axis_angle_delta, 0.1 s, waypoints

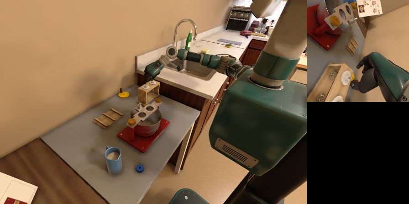R 622 -199 180, 46 0 -89, 0 100 0, 26, tips 15 18 124, 15 75 126, 6 43 74, -10 41 66, -21 39 60. Base. Camera 49 450 627, 51 -63 -58, -75 -66 7

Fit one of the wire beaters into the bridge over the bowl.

position: -0.1 -0.1 0.0; rotation: 0.09 0.58 -0.81 0.1; thumb: -0.1 0.0 0.1; index: 0.0 0.0 0.0; middle: 0.0 0.1 -0.1; ring: 0.0 0.0 0.0; little: 0.0 0.0 -0.1
base: 0.0 0.0 0.0
